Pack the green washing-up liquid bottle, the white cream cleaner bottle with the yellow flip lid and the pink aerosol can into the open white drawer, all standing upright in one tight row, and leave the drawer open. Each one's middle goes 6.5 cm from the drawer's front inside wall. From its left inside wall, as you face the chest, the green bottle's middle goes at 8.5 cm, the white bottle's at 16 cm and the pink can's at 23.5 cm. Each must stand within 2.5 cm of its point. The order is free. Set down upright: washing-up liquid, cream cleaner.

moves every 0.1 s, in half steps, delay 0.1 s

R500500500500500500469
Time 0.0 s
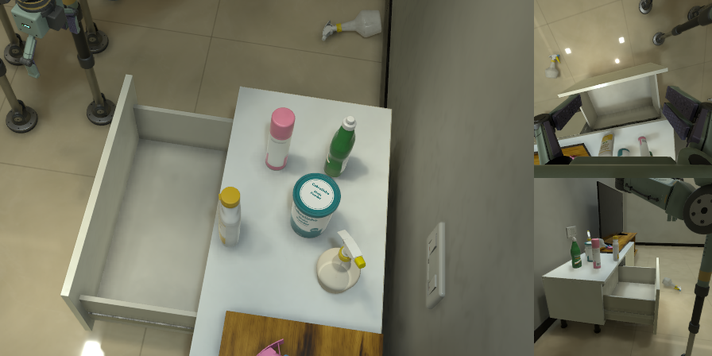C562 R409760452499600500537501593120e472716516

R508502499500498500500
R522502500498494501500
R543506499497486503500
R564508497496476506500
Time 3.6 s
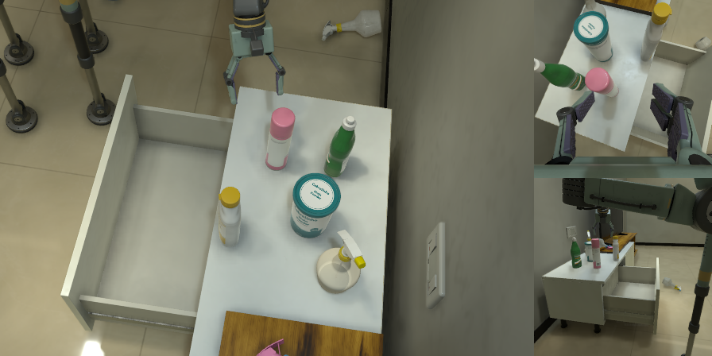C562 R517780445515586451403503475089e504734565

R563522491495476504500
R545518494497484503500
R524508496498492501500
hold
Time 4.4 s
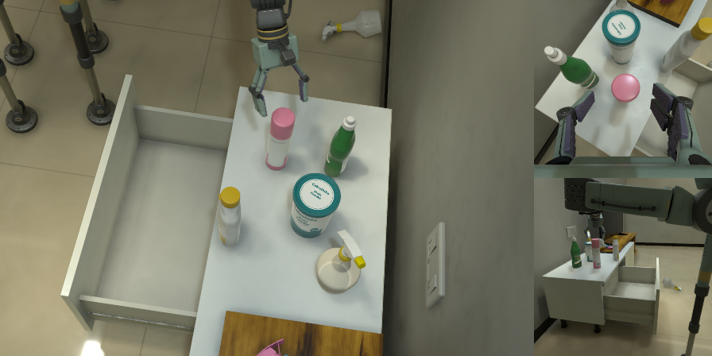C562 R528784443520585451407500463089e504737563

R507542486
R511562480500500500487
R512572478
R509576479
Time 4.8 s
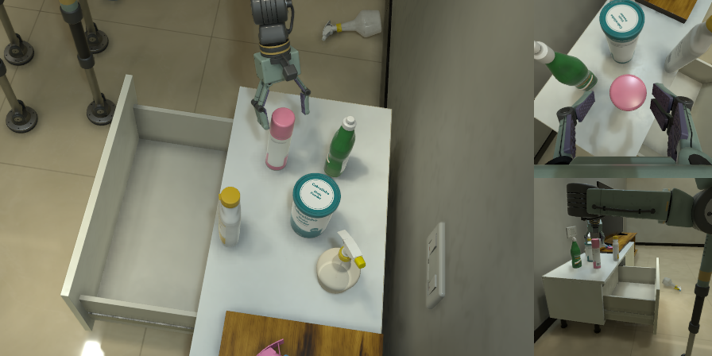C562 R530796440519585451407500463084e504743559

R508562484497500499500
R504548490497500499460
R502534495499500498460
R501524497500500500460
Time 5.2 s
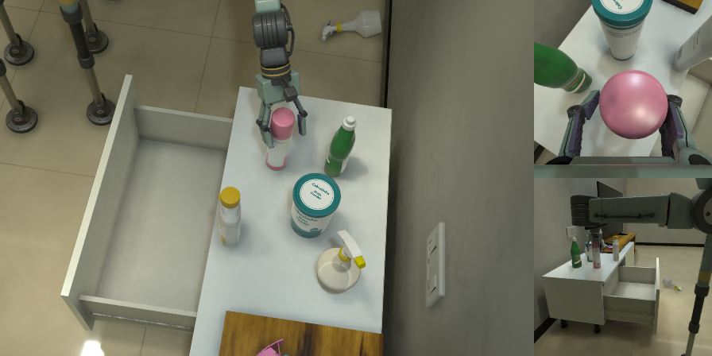C562 R531807437520585451407500463066e503749556

R502514499500500500460
R503506501500500500460
R500502500502500499490
R500500500502498499490
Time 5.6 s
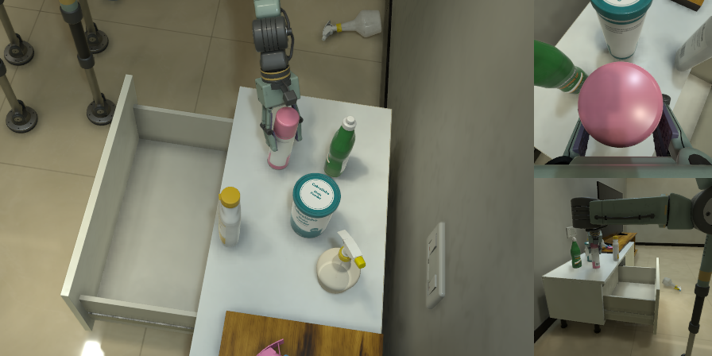C562 R531809437520585451407500463053e503750556

R500494500500498500490
R501482502500500500500
R500462500
R500448500
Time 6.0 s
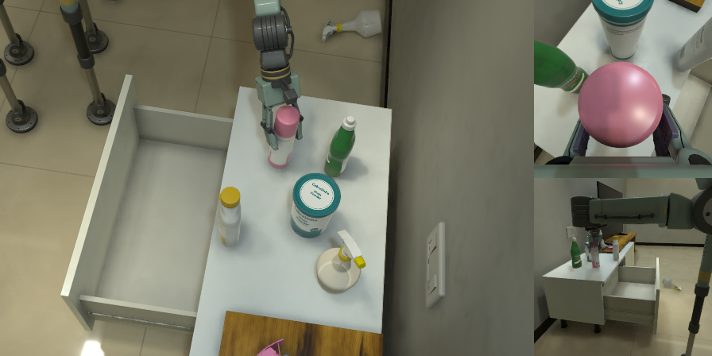C562 R531805437520585451407500462053e503748556

R500454500
R500466500
R499484498
hold
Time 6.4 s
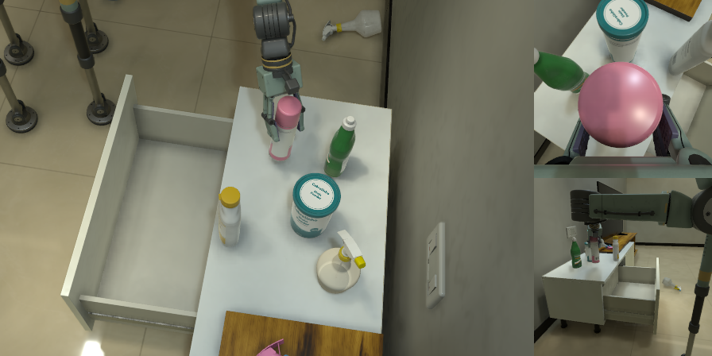C562 R531798437520585451407500462053e503744556

R500500500
hold
R498498501
R487500499500502500500
R469500498500504500500
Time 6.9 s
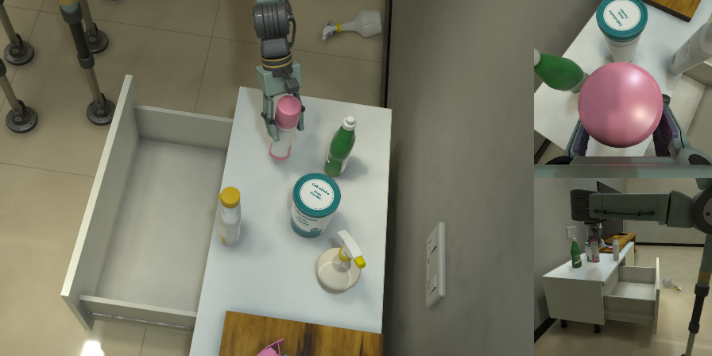C562 R530798437520585451407500463053e503744556

R439502493500508500500
R414506490500512500500
R397510491500518500500
R392514491500522500500
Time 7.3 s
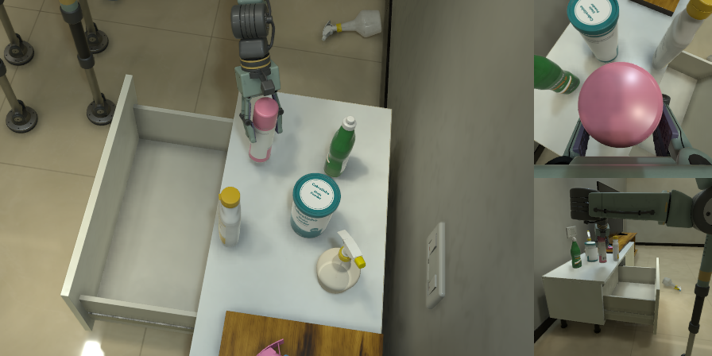C562 R514799435516585449404501471053e503743557

R390518490501526502500
R391524489501526502500
R390534490501528502500
R392544491500528500500
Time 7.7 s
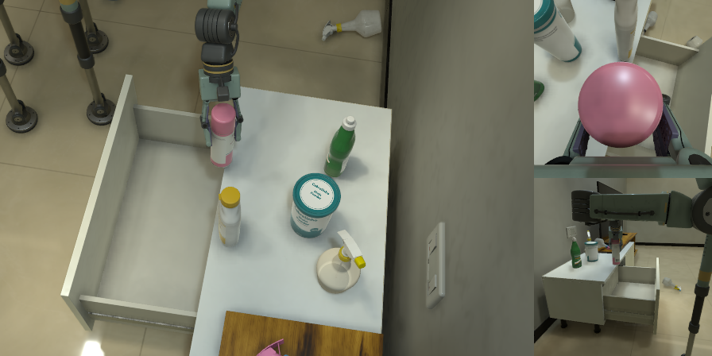C562 R493803433507585447401500488053e503745555

R404554492500528500500
R406564492500528500500
R414572492501526502500
R423578493500524500500
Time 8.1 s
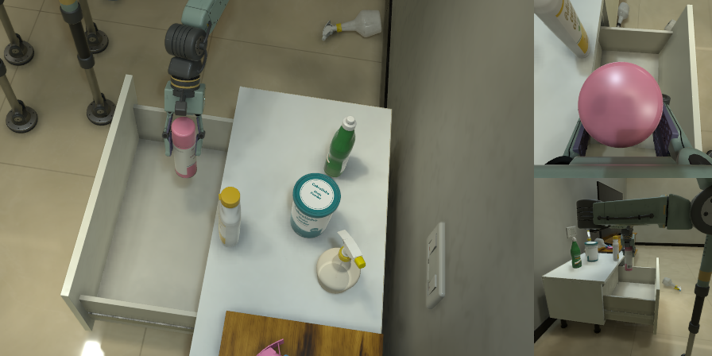C562 R470818431495585447401500510053e501753548

R432588493500522500500
R438592496498520501500
R444596495498516501500
R448596495500510500500
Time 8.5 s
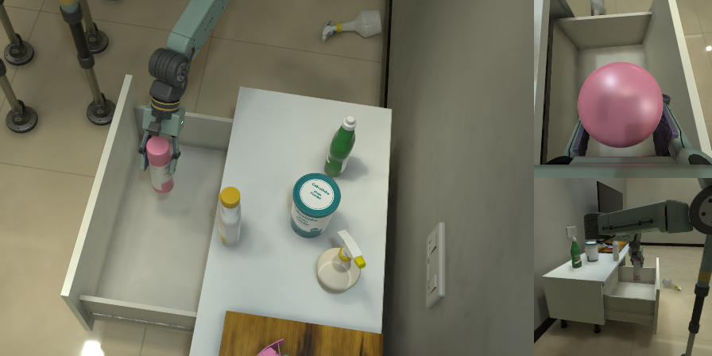C562 R456838429487585448403500525053e497765543

R451598497
R454602498
R457600496
R462594496e467554479
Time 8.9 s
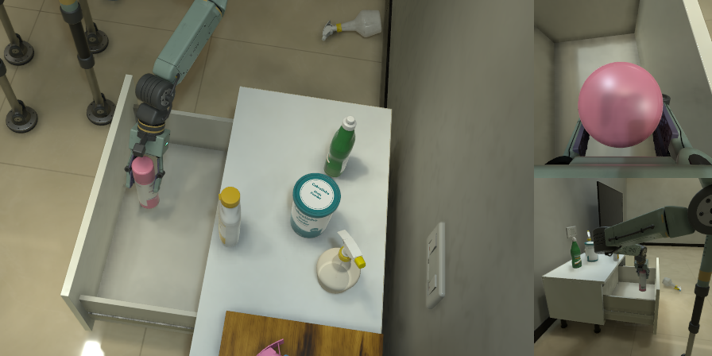C562 R446860428486585449404500527053e490778537

R474578500e472542485
R487558499e479532491
R494542500
R498530501
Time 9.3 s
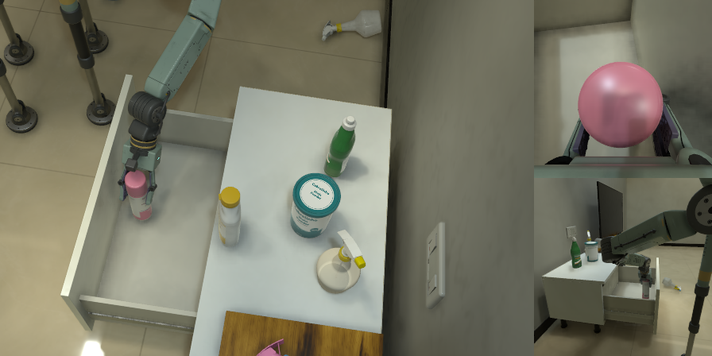C562 R442874428486585449404500527053e485786535

R500522500
R500520500
R500512500
hold
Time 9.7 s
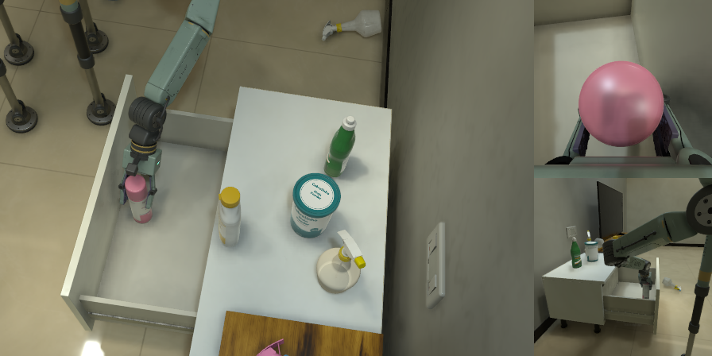C562 R441877428486585449404500527053e484788534

hold
R503502501500500500520
R503500501
R502496499
R500490500
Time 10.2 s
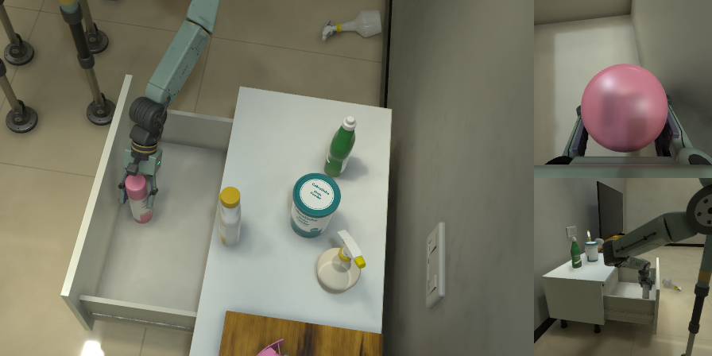C562 R442877428486585449404500527059e484788535

R500482500
R500472500
R501456502
R503442503
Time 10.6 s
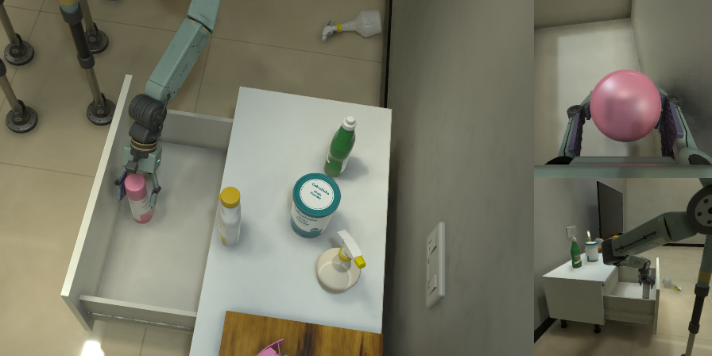C562 R441873428486585449404500527073e486785536

R504420505e526452506
R505404507
R511396506500498500500
R516394506500496500508
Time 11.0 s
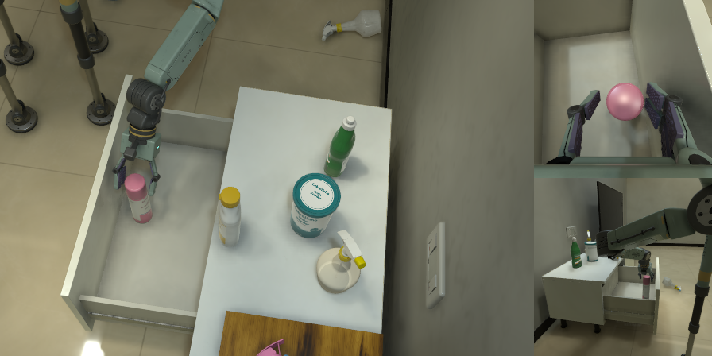C562 R442857429486584448404500527073e491777537

R523398503500494500500
R532400498498490501500
R544406491498488501500e519442514
R552410485498488501500e512448508
